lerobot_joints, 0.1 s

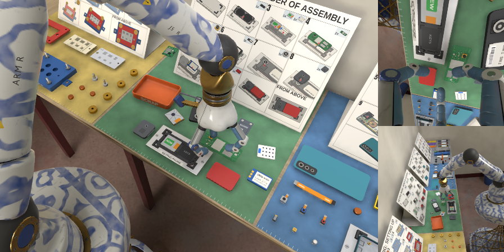R joints -27 40 -41 112 25 43 -13, 465 -70 47, -10 -13 -99, 97 -25 -6, 47, tips 0 -33 135, 27 15 134, -27 15 133. Torso joints 538. Base. Camera 141 -272 647, 44 39 -81, 65 -76 -1
{"j1.pos": -27.1, "j2.pos": 40.5, "j3.pos": -40.8, "j4.pos": 111.7, "j5.pos": 25.2, "j6.pos": 43.2, "j7.pos": -12.8, "grip.pos": 33, "thumb_x.pos": 0.0, "thumb_y.pos": -32.7, "thumb_z.pos": 135.2, "index_x.pos": 27.2, "index_y.pos": 15.5, "index_z.pos": 133.5, "middle_x.pos": -27.0, "middle_y.pos": 15.4, "middle_z.pos": 133.3, "t1.pos": 537.9, "forward.pos": 0.0, "left.pos": 0.0, "turn_left.pos": 0.0}

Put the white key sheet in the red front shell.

{"j1.pos": -19.2, "j2.pos": 43.0, "j3.pos": -38.7, "j4.pos": 105.4, "j5.pos": 26.8, "j6.pos": 42.5, "j7.pos": -22.3, "grip.pos": 31, "thumb_x.pos": 0.0, "thumb_y.pos": -31.7, "thumb_z.pos": 134.1, "index_x.pos": 26.0, "index_y.pos": 15.2, "index_z.pos": 133.3, "middle_x.pos": -25.9, "middle_y.pos": 15.1, "middle_z.pos": 133.1, "t1.pos": 537.5, "forward.pos": 0.1, "left.pos": -0.1, "turn_left.pos": 0.0}
